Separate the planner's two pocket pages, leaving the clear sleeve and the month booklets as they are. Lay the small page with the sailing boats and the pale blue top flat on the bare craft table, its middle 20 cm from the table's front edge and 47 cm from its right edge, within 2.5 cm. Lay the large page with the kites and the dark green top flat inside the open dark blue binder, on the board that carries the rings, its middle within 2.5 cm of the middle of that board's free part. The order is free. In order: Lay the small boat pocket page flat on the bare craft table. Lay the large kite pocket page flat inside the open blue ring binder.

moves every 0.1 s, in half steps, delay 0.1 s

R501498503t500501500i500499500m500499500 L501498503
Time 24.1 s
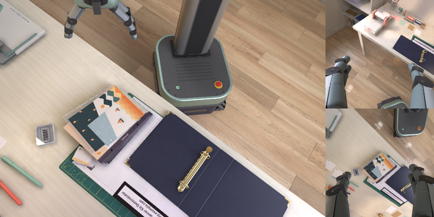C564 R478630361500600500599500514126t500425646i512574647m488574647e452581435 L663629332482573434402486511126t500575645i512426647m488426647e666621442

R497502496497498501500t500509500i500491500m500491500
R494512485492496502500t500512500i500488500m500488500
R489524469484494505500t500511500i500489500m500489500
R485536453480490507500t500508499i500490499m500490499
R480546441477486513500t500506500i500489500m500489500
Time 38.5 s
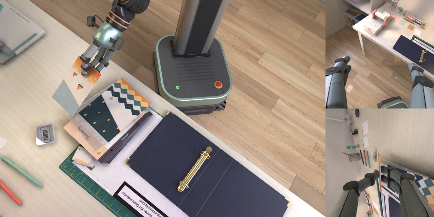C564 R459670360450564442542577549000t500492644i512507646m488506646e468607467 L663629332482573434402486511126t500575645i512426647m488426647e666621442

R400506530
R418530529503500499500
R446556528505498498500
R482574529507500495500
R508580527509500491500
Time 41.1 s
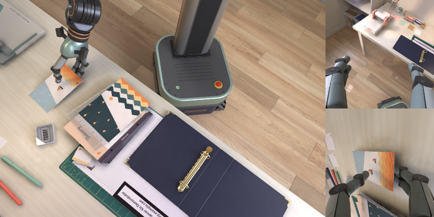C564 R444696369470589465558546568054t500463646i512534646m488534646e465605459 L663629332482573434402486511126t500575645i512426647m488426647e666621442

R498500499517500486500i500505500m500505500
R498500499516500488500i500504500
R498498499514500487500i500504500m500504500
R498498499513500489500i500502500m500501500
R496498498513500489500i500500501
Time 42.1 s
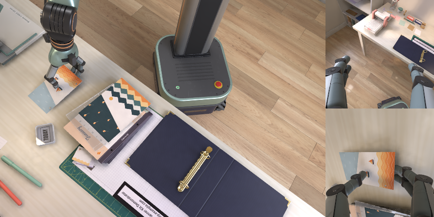C564 R443698368488598487564518575060t500461646i512538646m488539646e466606446 L663629332482573434402486511126t500575645i512426647m488426647e666621442

R509498509
R512496516
R514494517
R510478515
R509458509
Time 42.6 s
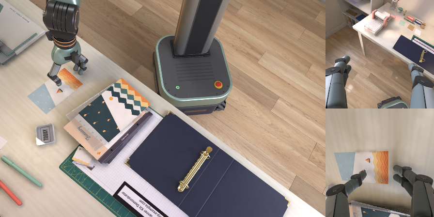C564 R445696371489598487564517575060t500461646i512538646m488538646e464604449 L663629332482573434402486511126t500575645i512426647m488426647e666621442

R517438507
R531432506
R554448502492494507500
R574470494483490511500
R590488490478488515500
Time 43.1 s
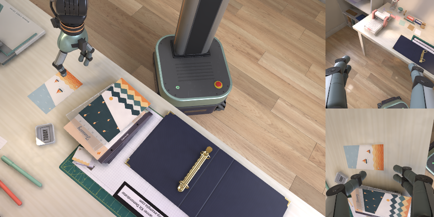C564 R455684371485597481560524576060t500461646i512538646m488538646e457595455 L663629332482573434402486511126t500575645i512426647m488426647e666621442

R601492486476488514500
R604494484476486514500
R603494483478488515500
R598494483478488515500
R591494483478488515500
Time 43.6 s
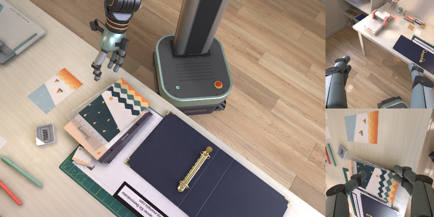C564 R481682366476588460547547575060t500461646i512538646m488538646e475613465 L663629332482573434402486511126t500575645i512426647m488426647e666621442

R576496486482490513500
R559496491488494509500
R531496497493496505500
hold
R499500502
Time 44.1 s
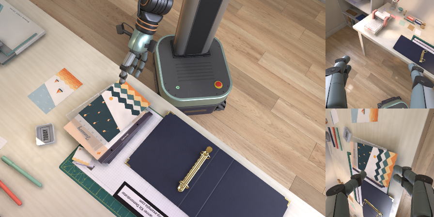C564 R493681364473582450539557572060t500461646i512538646m488538646e491622470 L664630332482573434402486511126t500575645i512426647m488426647e666621442

hold
R501502503t500504500i500496500m500496500
R502514508496500503500t500512500i500488500m500488500
R507528513493500505500t500512500i500488500m500488500
R510544519490500506500t500512500i500488500m500488500
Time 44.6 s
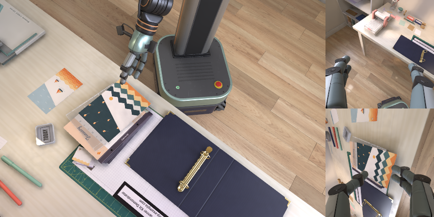C564 R493685365471580448538559571043t500470646i512530647m488530646e494622472 L663630332482573434402486511126t500575645i512426647m488426647e666621442

R510550519487500507500t500504500
R506552515490500506500t500504499i500497500m500497500
R501544503494500503500t500504500i500497500m500498500
R492528485t500502500i500499500
R486514476t500504499i500497499m500497499
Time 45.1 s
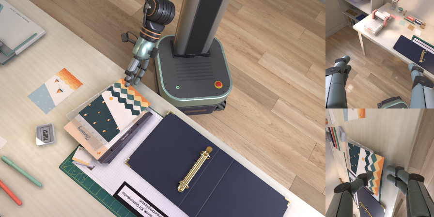C564 R494696366468576443536566566028t500478645i512522647m488523646e501625474 L664630332482573434402486511126t500575645i512426647m488426647e666621442

R482502470t500501500i500499500m500500501
R484500475t500504499i500497499m500498499
R492498486t500501501i500498501m500498501
R496498498t500501500i500499500m500498500
Rt500504499i500497499m500496499
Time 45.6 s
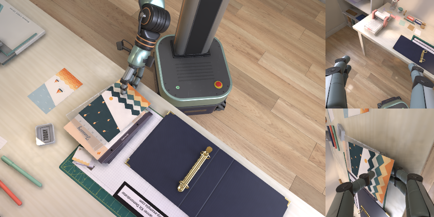C564 R491697361469576443536565566023t500480645i512520647m488521647e500625469 L663630332482573434402486511126t500575645i512426647m488426647e666621442

Rt500499500i500499500m500498500
Rt500503500i500497500m500496500
Rt500503501i500497501m500496501
R501498503i500496500m500496500
Rt500504500i500496500m500495500
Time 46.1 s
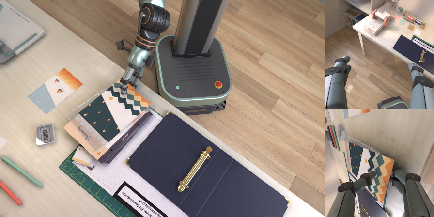C564 R491697361469576443536565566015t500484645i512516646m488516647e500625469 L664630332482573434402486511126t500575645i512426647m488426647e666621442

Rt500505500i500495500m500495500
Rt500505500m500495500
Rt500505500i500495500m500495500
Rt500499500i500495500m500499500
Rt500503498i500498499m500497499
Rt500507497i500497498m500495498
